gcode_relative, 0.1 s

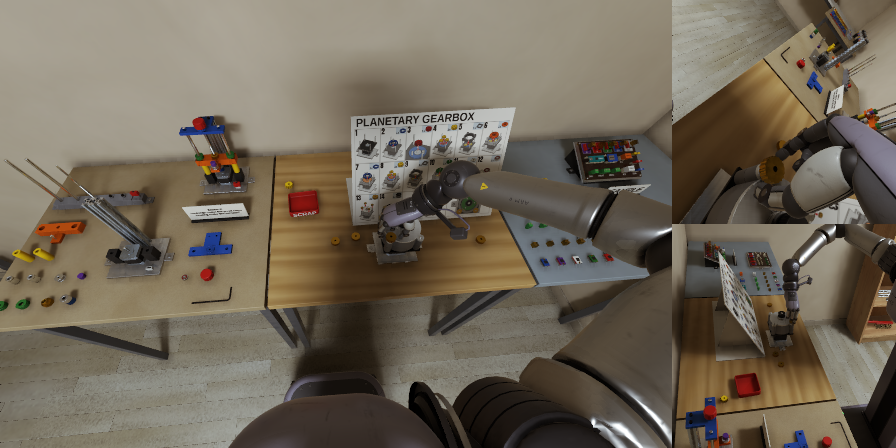R 436 -161 128, 0 -2 -100, 7 100 -2, 17, tips 13 19 104, 12 60 105, 5 37 62, -8 34 55. Base. Camera 121 -8 668, 55 -4 -83, -7 -100 0

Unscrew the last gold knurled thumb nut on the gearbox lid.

G91 G1 X-0.1 Y0.6 Z-0.1 A0.0 B0.1 C-1.1 S17.4
